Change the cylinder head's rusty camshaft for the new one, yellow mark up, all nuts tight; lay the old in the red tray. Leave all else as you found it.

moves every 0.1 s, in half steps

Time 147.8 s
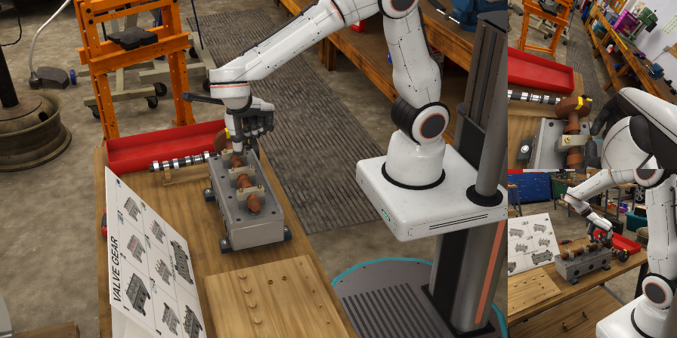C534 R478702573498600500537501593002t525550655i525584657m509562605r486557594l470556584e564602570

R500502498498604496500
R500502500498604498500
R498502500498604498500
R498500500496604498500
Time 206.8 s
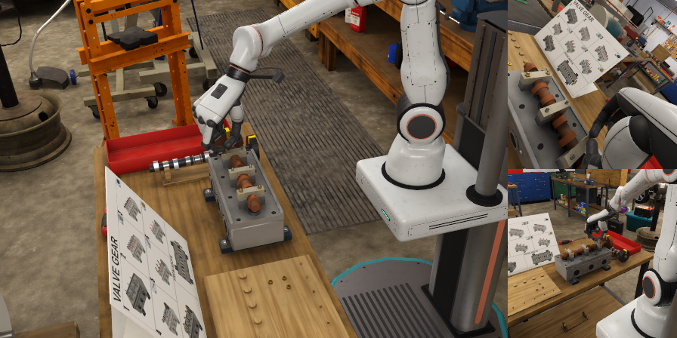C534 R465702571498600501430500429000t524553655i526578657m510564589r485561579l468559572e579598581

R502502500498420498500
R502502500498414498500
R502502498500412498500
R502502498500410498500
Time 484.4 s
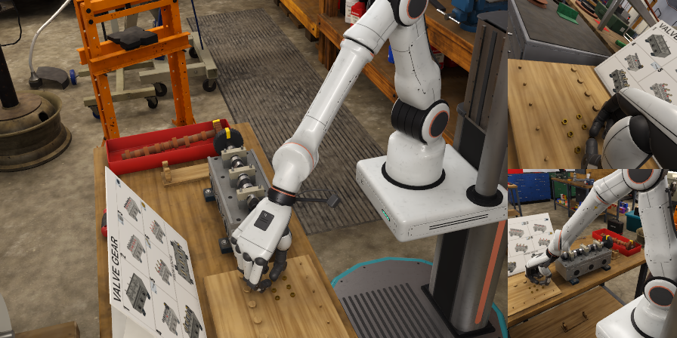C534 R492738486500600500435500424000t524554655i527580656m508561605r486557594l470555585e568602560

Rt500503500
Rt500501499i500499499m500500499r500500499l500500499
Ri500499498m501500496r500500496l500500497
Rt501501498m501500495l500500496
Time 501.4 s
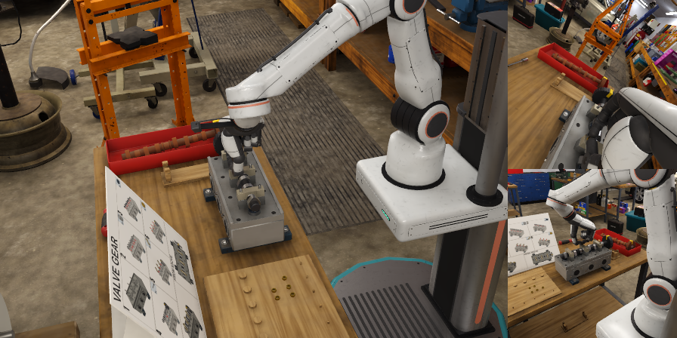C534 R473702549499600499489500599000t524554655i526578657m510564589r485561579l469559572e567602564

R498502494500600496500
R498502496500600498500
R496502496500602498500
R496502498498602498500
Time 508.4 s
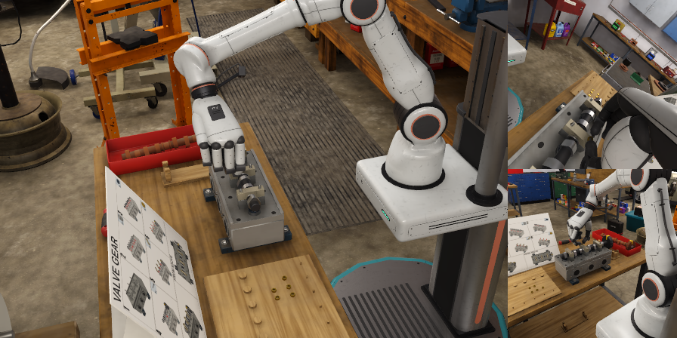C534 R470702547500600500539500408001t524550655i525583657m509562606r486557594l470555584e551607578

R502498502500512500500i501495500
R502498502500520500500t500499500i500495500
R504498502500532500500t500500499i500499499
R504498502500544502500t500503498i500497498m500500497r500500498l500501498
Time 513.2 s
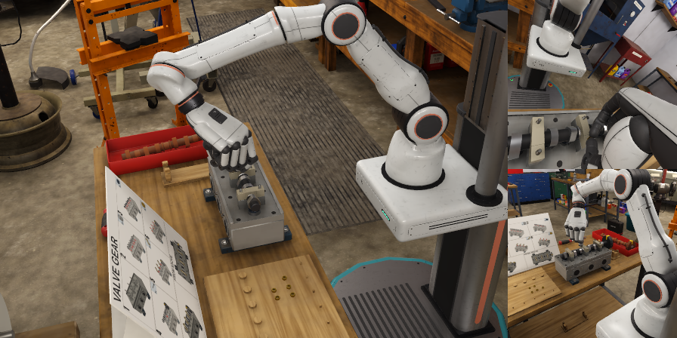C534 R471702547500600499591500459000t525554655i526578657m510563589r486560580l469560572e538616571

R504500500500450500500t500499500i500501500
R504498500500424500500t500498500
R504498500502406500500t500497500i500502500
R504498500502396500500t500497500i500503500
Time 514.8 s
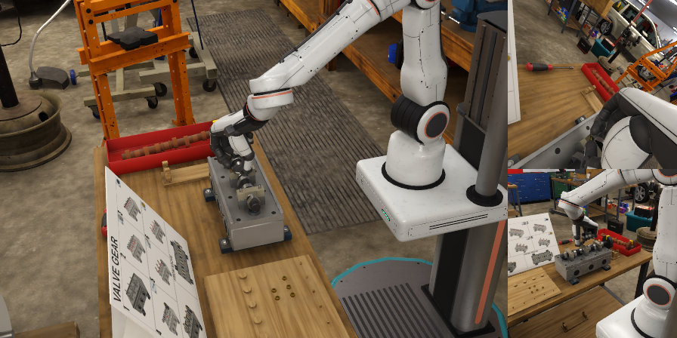C534 R472702549501600500433501574002t524549655i525585657m509562603r486557592l470555584e583597574

R498496504498422502500
R498496504498430504500
R498496502498438502500
R500496502498446502500
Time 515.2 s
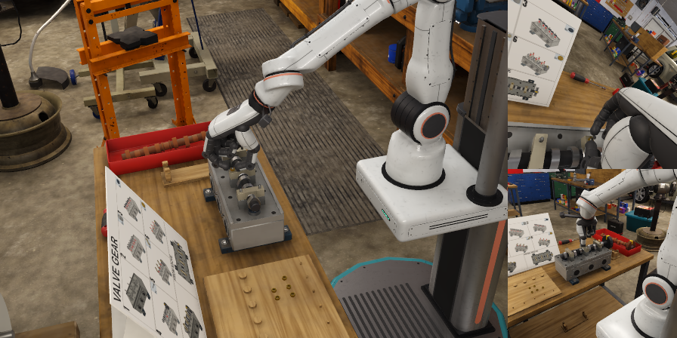C534 R472702549502600500402501521002t524549655i525585657m509562605r486557593l470556585e593597579

R500498502498454502500
R500496502498460502500
R500498502498464502500
R500498502498464502500
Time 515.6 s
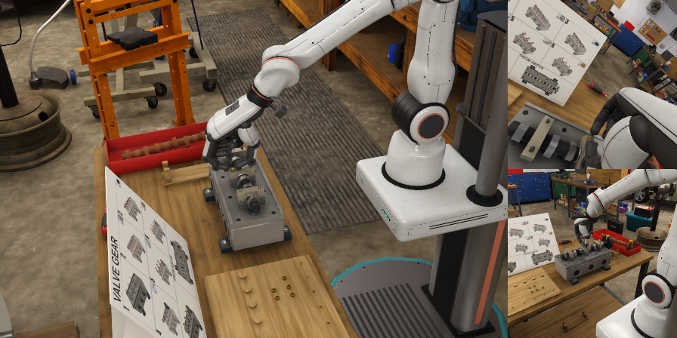C534 R471702549501600501401501489002t524549655i525585657m509562605r486557593l470556585e595597579

R498498502498466502500
R498498500498466500500
R500500500498464500500
R500498500498462500500
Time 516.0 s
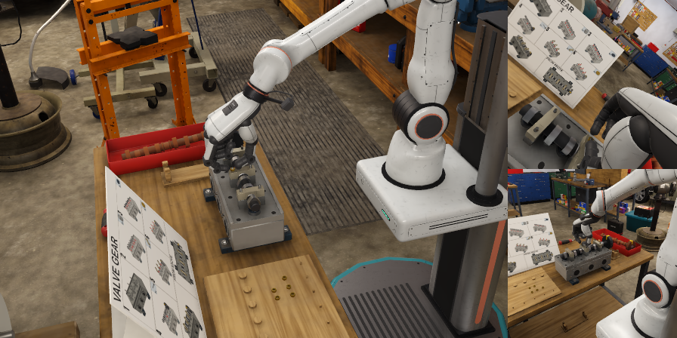C534 R471702549500600501407500463002t524549655i525585657m509562605r486557593l470556585e593597579

R500498500498460500500
R498498500498456500500
R498498500498448500500
R498498500496442498500
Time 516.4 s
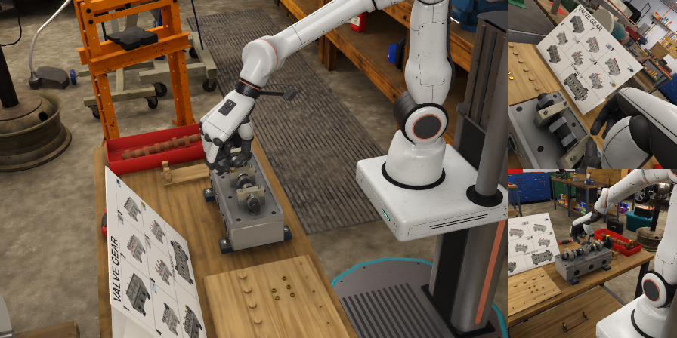C534 R471702549499600501425500434002t524549655i525585657m509562605r486557593l470556585e587597579

R500500500498434498500
R500500500498426498500
R500500498498418498500
R498500498498410498500
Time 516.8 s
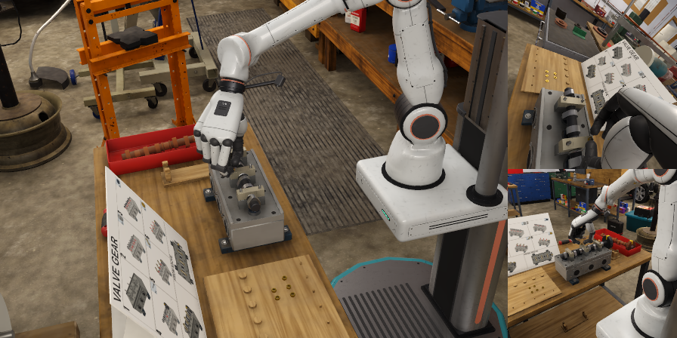C534 R471701548498600500472500404002t524549655i525585657m509562605r486557593l470556585e572599579

R500502498500408496500
R502502498500404496500
R502502498500426496500
R500502498500466494500
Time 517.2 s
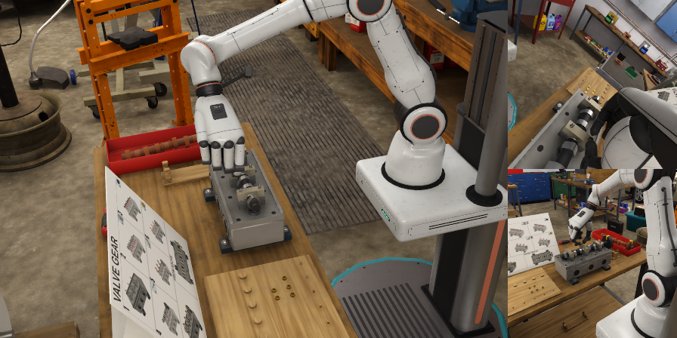C534 R470702548498600500536500407002t524549655i525585657m509562605r486557593l470556585e553606578

R502500500
R502498502500498498500
hold
hold
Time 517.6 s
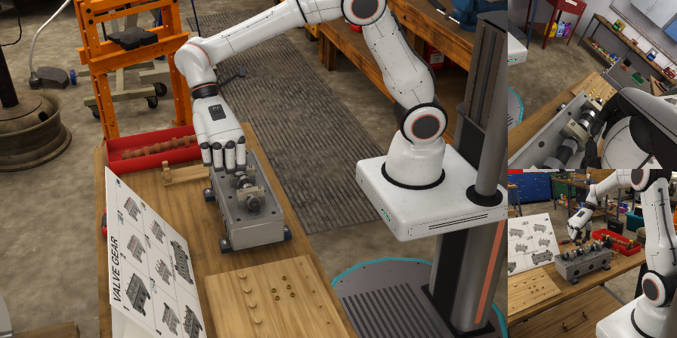C534 R470702548499600500540500408002t524549655i525585657m509562605r486557593l470556585e551607578

R502500500500504498500t500505500i500494500
R502498500500506500500
R502498502500512500500
R502498502500520500500t500499500i500498499
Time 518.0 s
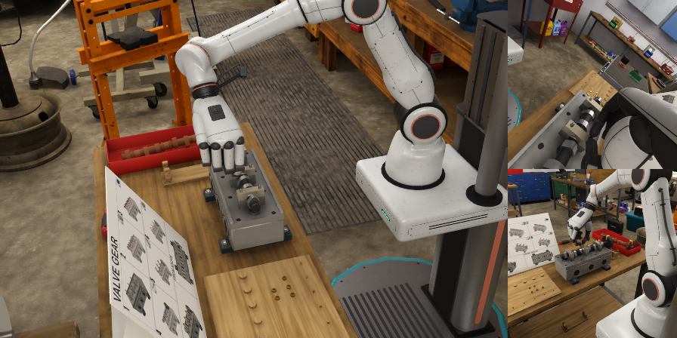C534 R470702548500600500535500406000t524553655i526581658m509562605r486557593l470556585e552607578

R502498502500532500500t501502498i501496497m500500499r500500499l500500499
R502498502500544502500t501503497i501494496m500500496r500500496l501500496
R504498504500564502500t501503498i501496498m500500495
R504498504500582502500m500500496r500500496l501501496
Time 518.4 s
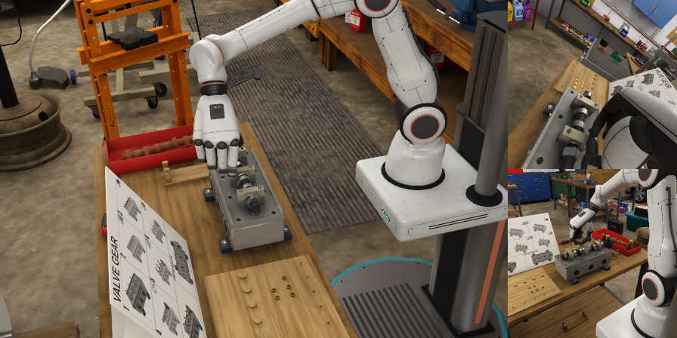C534 R470702548501600500501500400000t524553654i526579656m509562601r486557590l470556582e561603579

R504496504500590502500t500503499m500500497r499501497
R504496504500588504500t500504499i500496499m500500497r499501497l500501498
R504498502500578504500t501505498i501495498m500501497r499501497l500501498
R504498502500570504500t501506498m500501497l500500498
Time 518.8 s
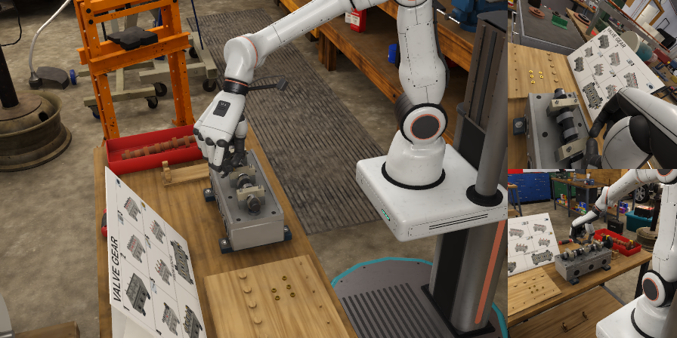C534 R470702549502600500441501419000t524553654i526578656m509562597r486558587l470557579e579598579

R504498502500560504500t501507497i501494497m500501497r500501498l500500498
R504498500502552504500i501493497r500501498l500500498
R504498500502546504500t501508496m500500498r500501497l501501498
R504498500502542502500i501492496m500500498r500501497l501501498
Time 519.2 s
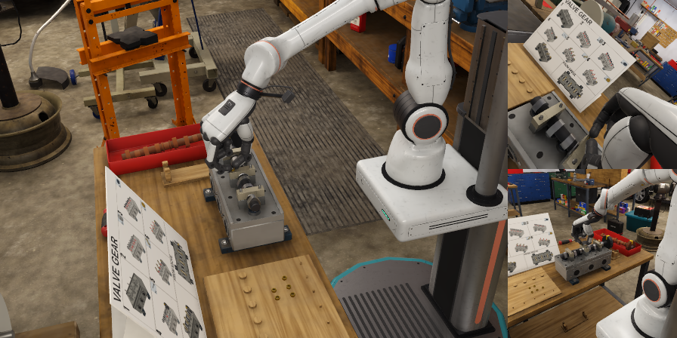C534 R470702549501600499415500447000t524553654i526578657m509563595r486559584l469557577e590597579

R504500500502538502500t501509496i501491496m500500497r500501498l501501498
R504500500502536502500
R504500498502534500500t501510495i502490495m500501497r500501498l500501498
R504500498502532500500
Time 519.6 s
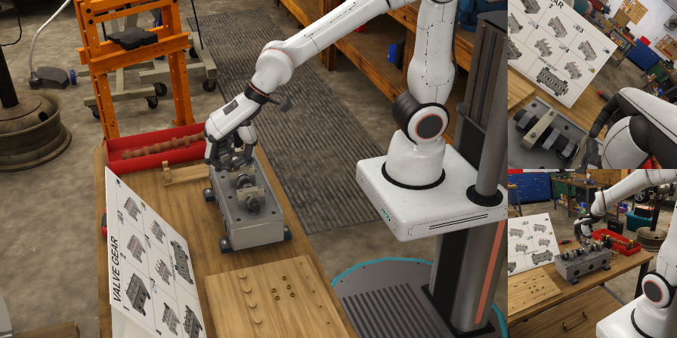C534 R471702549500600499403500477000t524554655i526578657m509563591r486560582l469559574e595597579

R504500500500532500500t502511495i502490494r499501498
R504500500500534500500
R502500500502536500500
R502500498502542500500
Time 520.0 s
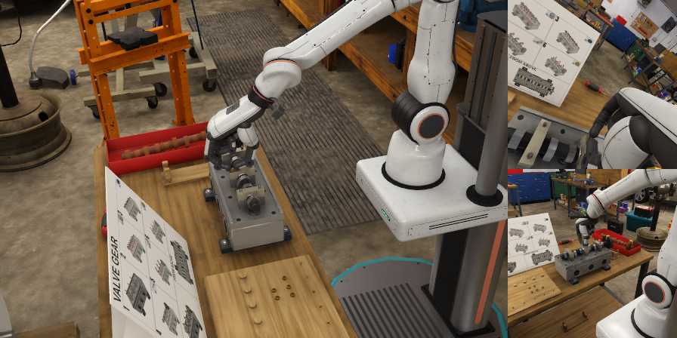C534 R471702549500600499400500503000t525554655i526578657m509564590r485560580l469559573e596597580

R502500498502548500500
R504500498502554500500
R504500498502568500500
R504500496502578500500
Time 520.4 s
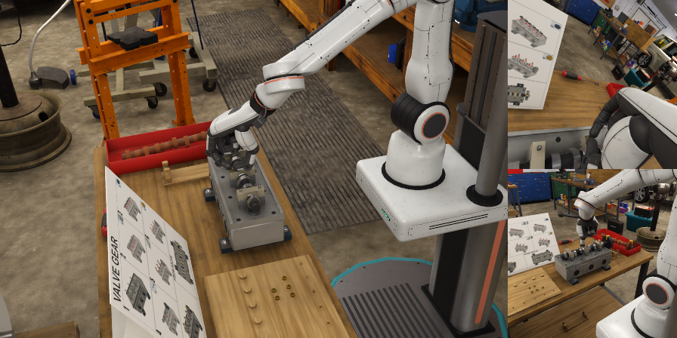C534 R472702549500600498411501545000t525554655i526579657m509564590r485560580l469559573e591597578

R504500496502582498500
R504502496502584498500
R504502494502586498500
R502502494502588498500
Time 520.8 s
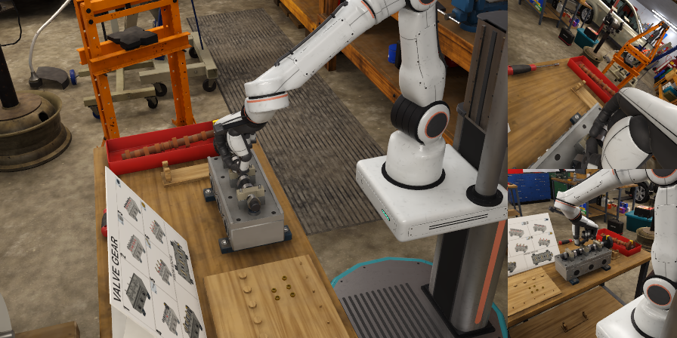C534 R473702549499600499455500590000t525554655i526579657m509564590r485560580l469559573e576599569

R502502494502592496500
R500502496500596496500
R500502496500600498500
R500502496500600498500
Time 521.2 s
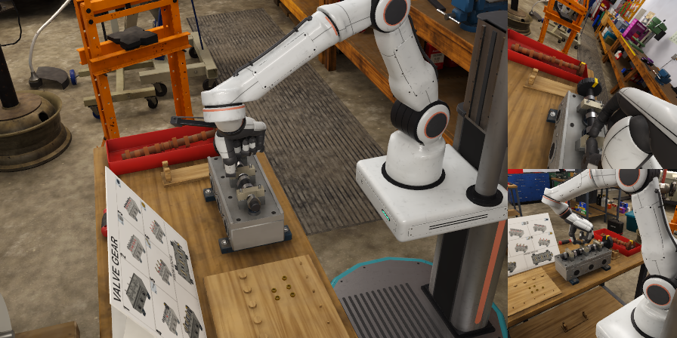C534 R473702548499600500527500596000t525555655i526579657m509564590r485560580l469559573e557607560

R498500496500602498500
R498500498498602498500
R498500498498600500500
R498500500498602500500
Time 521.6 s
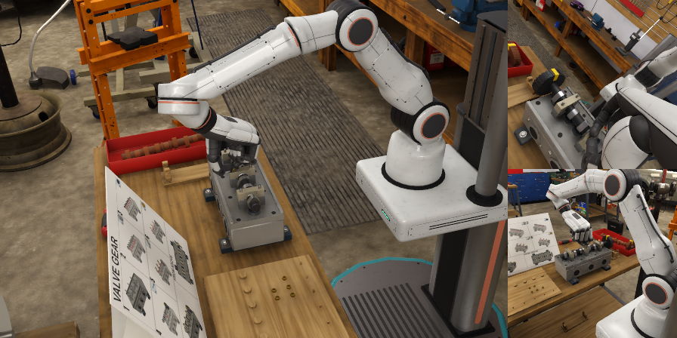C534 R472702547499600500581500558000t525555655i526579657m509564590r485560580l469559573e541616560

R498500500498600500500
R498500500496598500500
R498500502496594500500
R500500502496586500500
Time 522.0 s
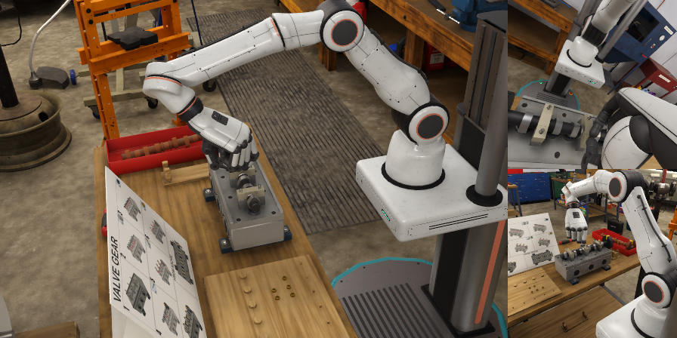C534 R471702547500600501598500478000t525554655i526579657m509564590r485560580l469559573e537618568

R500500502496552500500
R502500502
R502500502498502502500
hold
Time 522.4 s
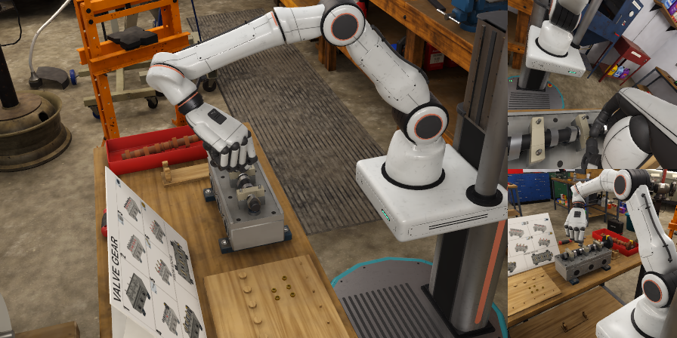C534 R471702547500600500590500456000t525554655i526579657m509564590r485560580l469559573e538616571

hold
R502500500500490500500t501507496i502492496m500500499r500501499l500500499
R504500500500476500500t500502499i500497499r500500499l500500499
R504498500500450500500t500499500i500501500m500500501r500499500l500500501
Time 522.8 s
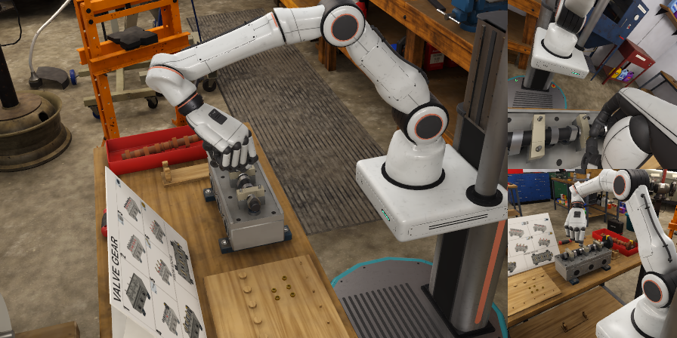C534 R471702547500600500593500464000t525554655i526578657m509564589r485561580l468559572e538617570

R504498502500424500500t500499500m500500501r500500501l500500501
R504498500500408500500t500498500i500503500
R506498500502398500500t500497500i500503500l501500500
R506498500504394500500t500497500i499504500l501500500
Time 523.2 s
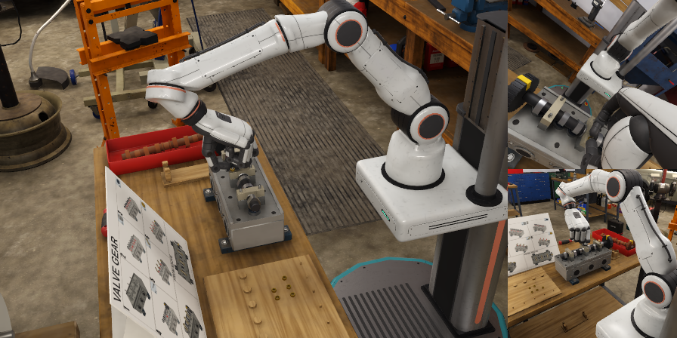C534 R472702547499600498596501529000t525552655i526581657m509564590r486560581l468559573e539617563

R504498500504392500500m500498507r500499502l500500503
R504498502504394500500m499499508r500497509l501497507
R504498502504394500500t500499500m499500508l501498505
R504496502502394500500m500500503r500499504l502496505
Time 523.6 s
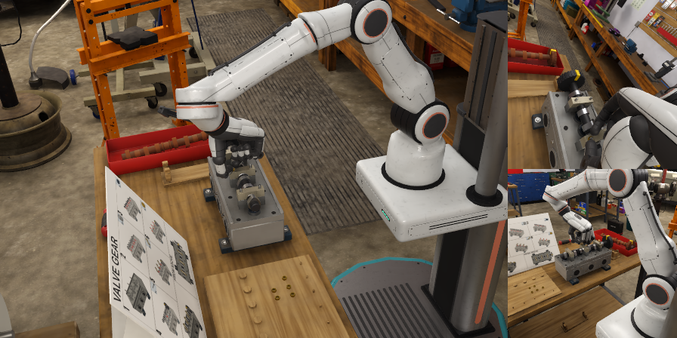C534 R472702548500600499545501589002t525550655i525584657m509563598r486558588l469557579e551610559

R504496504502396500500m500500503r500500503l501498504
R502496504502400502500m500500503r500500503l501498504
R502496504500402502500m500500503
R502496504500406502500m500500503r500500503l501501502
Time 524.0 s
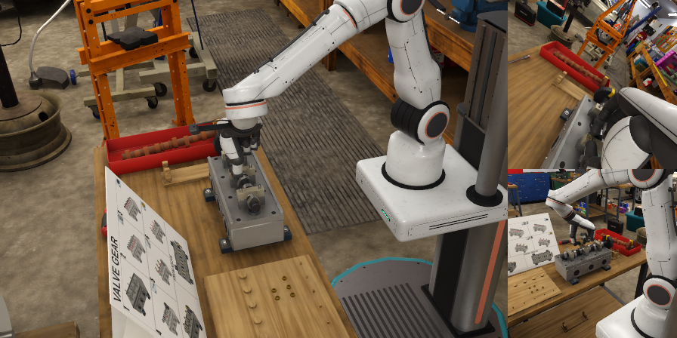C534 R472702548501600499470501595002t525550655i525585657m509562601r486557591l470555583e570601566

R502494504500410504500m500500503
R500494504500412504500m500500503
R498494504498414502500m500500503
R498496504498422502500
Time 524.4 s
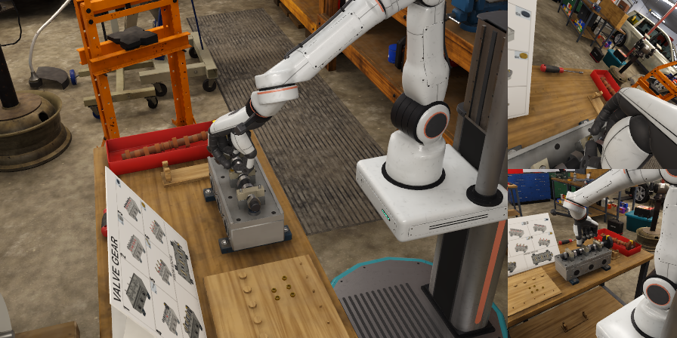C534 R472702549502600500417501556002t524550655i525585657m509562604r486557593l470556584e587597576

R498496504498430502500
R500496502498438502500
R500496502498446504500
R500498502498454504500
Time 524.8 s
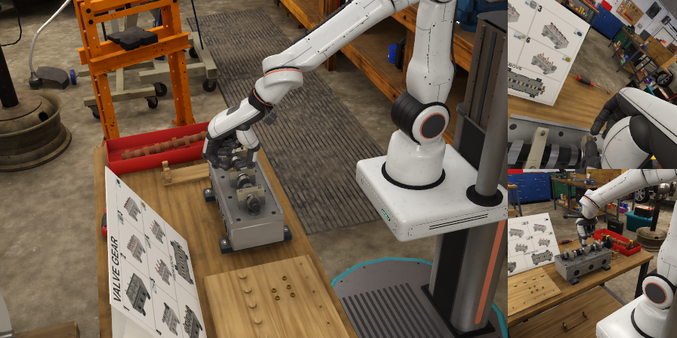C534 R471702549501600501401501511002t525550655i525585657m509562605r486557593l470556584e594597579

R498498502496460502500
R498498502498464500500
R500498500498466500500
R500498500498466502500
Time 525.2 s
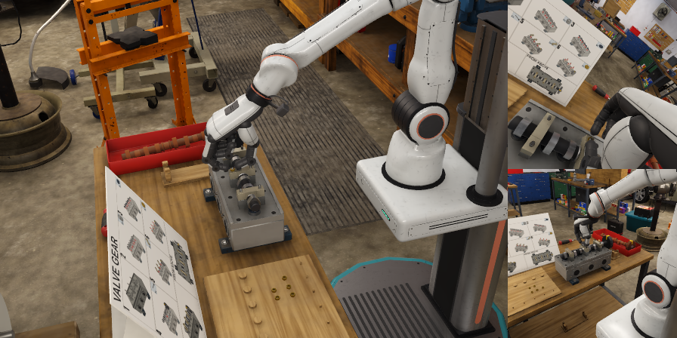C534 R471702549501600501401501485002t525550655i525585657m509562605r486557593l470556584e595597579

R500498500498464502500
R500498500498464500500
R498498500498464498500
R498498500498460500500
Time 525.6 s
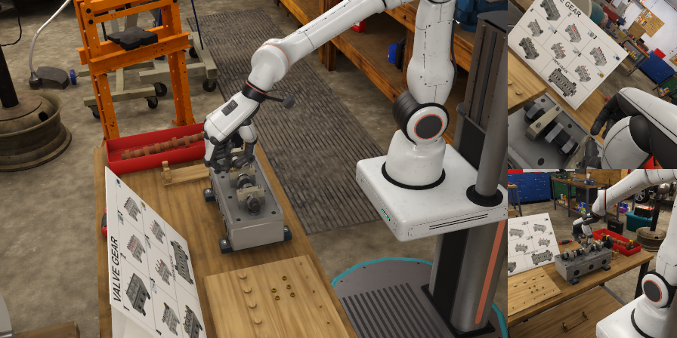C534 R471702549500600501410501456002t524550655i525585657m509562605r486557593l470556584e592597579

R500498500498454500500
R500498500496448500500
R498498500496444498500
R498498500498436498500
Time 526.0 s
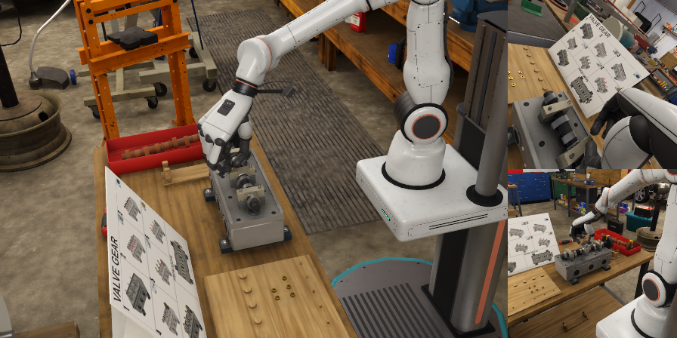C534 R471701549499600500433500425002t525550655i525585657m509562605r486557593l470556584e584597579

R500500500498426498500
R500502500498418498500
R500502498498412498500
R500502498500408496500
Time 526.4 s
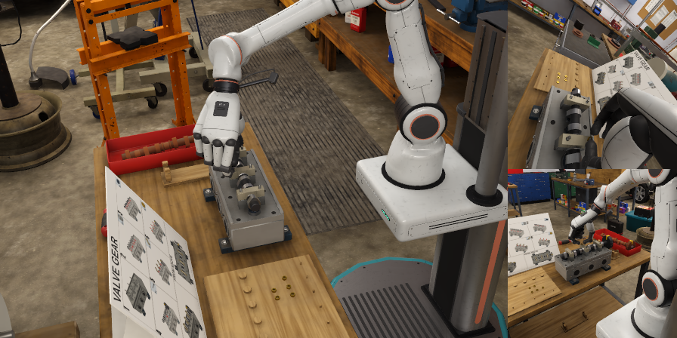C534 R470702548498600500489500401002t525550655i525585657m509562605r486557593l470556584e566601580

R502502498500404496500
R502502498500426496500
R502500498500466494500
hold
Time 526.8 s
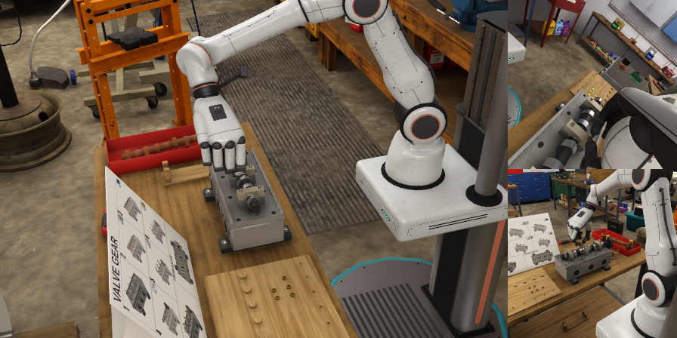C534 R470702548499600499539500408002t525550655i525585657m509562605r486557593l470556584e552607578

hold
hold
R500498502500502500500t500505500i501494500
R502498502500504500500
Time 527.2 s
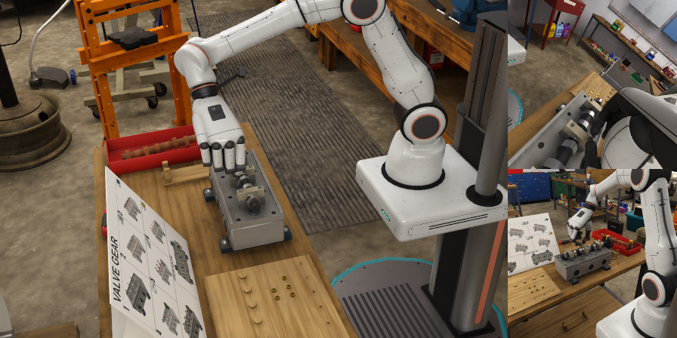C534 R470702548500600499539499408001t525550655i525584657m509562605r486557593l470556584e551607578

R502498502500512500500i501494500
R502498500500520500500t500503500i501494499
R502498502500532500500t500501499i500497498
R502500502500544502500t501507496i501492495m500500497r500500497l500500497
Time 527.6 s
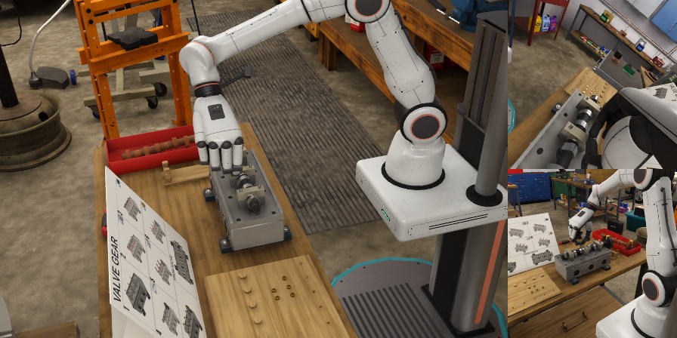C534 R470702548501600500524499403000t524554655i526578657m509562605r486557593l470556584e554606579

R502500504500562502500t502509494i502491494m500499495r500500496
R504498504500578502500t502510495i502490495r500500496l501500496
R504498504500584502500t502511495i502489495m500500495r500500496l501501496
R506498504500584502500t502512494i502489494m500500495r500500496
